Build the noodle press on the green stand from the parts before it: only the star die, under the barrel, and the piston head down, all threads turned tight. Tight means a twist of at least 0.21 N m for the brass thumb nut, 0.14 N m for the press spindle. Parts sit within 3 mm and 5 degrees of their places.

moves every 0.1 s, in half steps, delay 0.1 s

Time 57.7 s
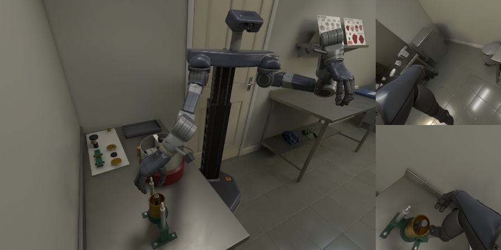C530 R468622361495600497411494455042t515518624i524575625m506575625r490540563l478540557e497604447 L644559421500600500488500599096t515512623i521394624m504394625r487393622l472396602e683563480

R408458526r500500502
R403470530r500500502l501500502
R401480534r500500502
R401490539e451494519
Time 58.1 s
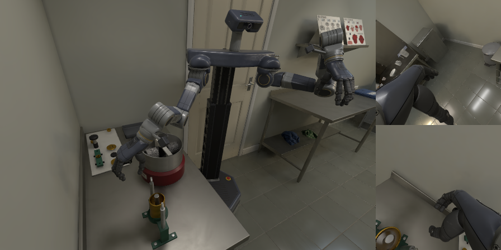C530 R447616367495600498411495454043t515518624i524575625m506575625r490540565l479539559e488602449 L643558422500600500488500599096t515512623i521394624m504394625r487393622l472396602e683563480

R404494544500498497500l500500501
R405500548
R408506552
R412510556
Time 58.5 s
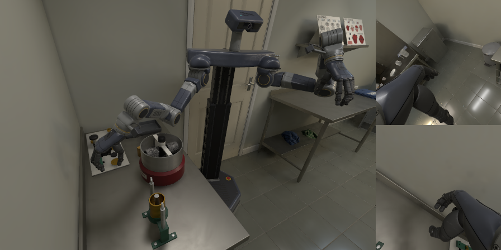C530 R426616377497600498412496453043t515518624i524575625m506576625r490540566l479539559e478602455 L643558422500600500488500599096t515512623i521394624m504394625r487393622l472396602e683563480

R415512561500500500500
R419518566
R423520570500498500500
R428522574
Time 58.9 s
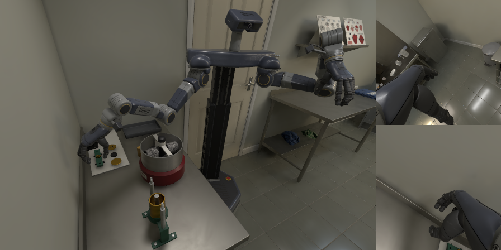C530 R410619389497600498412497453043t515518624i524575625m506576625r490540566l479539559e473604461 L643558421500600500488500599096t515512623i521394624m504394625r487393622l472396602e683563480

R431526574
R437530577502500499500
R439532580
R444534584
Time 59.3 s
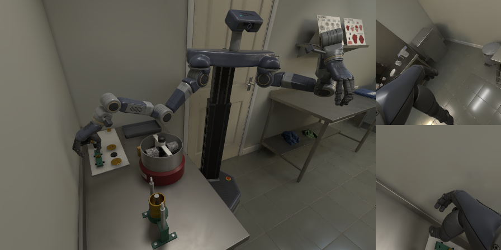C530 R394627408498600499412498452043t515518624i524575625m506576625r490540566l479539559e467609472 L643558421500600500488500599096t515512623i521394624m504394625r487393622l472396602e683563480

R450538584500498500500
R453540585
R457542584e491522546
R463548584
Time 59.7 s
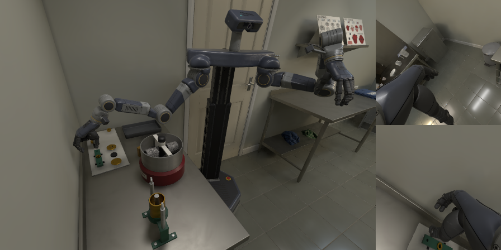C530 R383636427498600499413498451043t515518624i524575625m506576625r490540566l479539559e465614482 L643558421500600500488500599096t515512623i521394624m504394625r487393622l472396602e683563480

R467552586502500499500
R470556584
R473562578500498500500
R479568569
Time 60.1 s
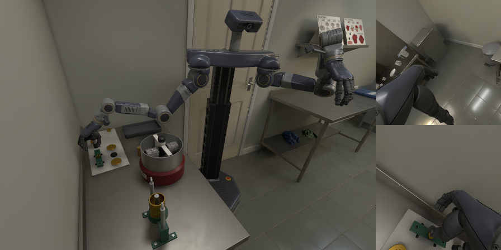C530 R376649445499600499413499451043t515518624i524575625m506576625r490540566l479539559e466619490 L643558422500600500488500599096t515512623i521394624m504394625r487393622l472396602e683563480

R484570559
R490562542500500497500
R493552526
R497538513
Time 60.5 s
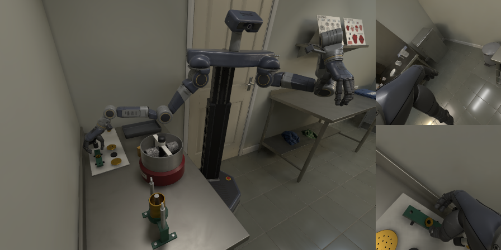C530 R373662454501600500413500450043t515518624i524575625m506576625r490540566l479539559e467621494 L643558422500600500488500599096t515512623i521394624m504394625r487393622l472396602e683563480

R501526507
R503512503
hold
hold
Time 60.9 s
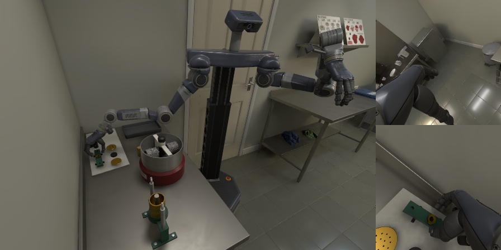C530 R373667455500600500413500450043t515518624i524575625m506576625r490540566l479539559e468621494 L643558421500600500488500599096t515512623i521394624m504394625r487393622l472396602e683563480

hold
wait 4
R503506503
R504514502500498500500
R503522503
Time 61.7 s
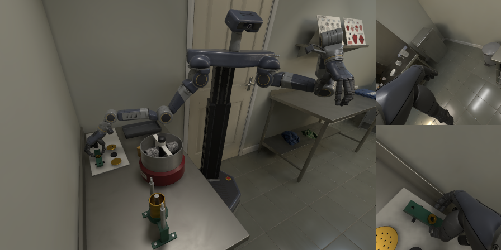C530 R374669455501600500413500450043t515518624i524575625m506576625r490540566l479539559e468622494 L643558421500600500488500599096t515512623i521394624m504394625r487393622l472396602e683563480

R501524502
R501522502
R501518502t500504500i500497500m500496500
R501512502t500512500i500489500m500488500
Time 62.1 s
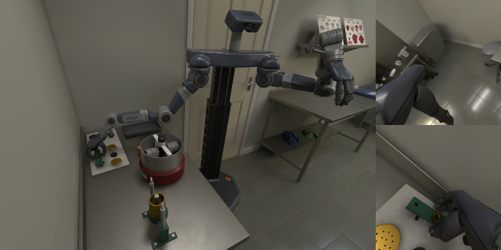C530 R374674455501600500414500450041t515519624i524575625m506575625r490540566l479539559e468622494 L643558421500600500488500599096t515512623i521394624m504394625r487393622l472396602e683563480

R501508502
Rt501508499i499497500m500497499r500500499l500500499
Rt502519494i498495498m500494496r500500497l500500498
Rt504532487i498488496m499488494l501500497
